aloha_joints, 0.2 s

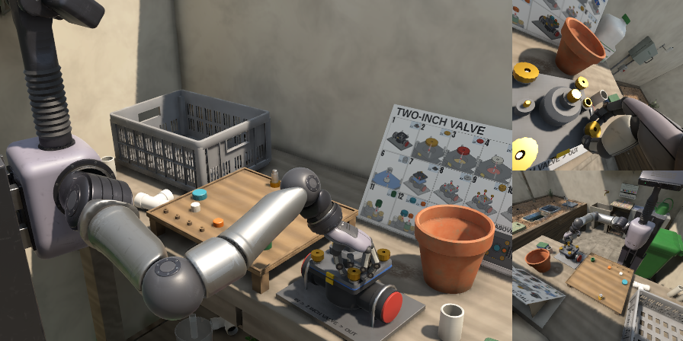R joints 152 96 37 113 57 82 -118, 445 -422 120, 0 2 -100, 74 -67 -1, 24, tips 13 22 104, 20 58 105, 5 59 105, -8 34 53. Torso joints 774. Base. Camera -179 -1133 768, 47 78 -42, 85 -53 -4
[2.648, 1.669, 0.653, 1.980, 0.996, 1.437, -2.056, 0.29, 0.013, 0.022, 0.104, 0.020, 0.058, 0.105, 0.005, 0.059, 0.105, -0.008, 0.034, 0.053, 0.774, 0.000, 0.000, 0.000]

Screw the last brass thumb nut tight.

[2.641, 1.745, 0.707, 1.980, 1.018, 1.380, -2.279, 0.31, 0.012, 0.020, 0.104, 0.020, 0.058, 0.105, 0.005, 0.059, 0.104, -0.008, 0.034, 0.054, 0.774, 0.000, 0.000, 0.000]
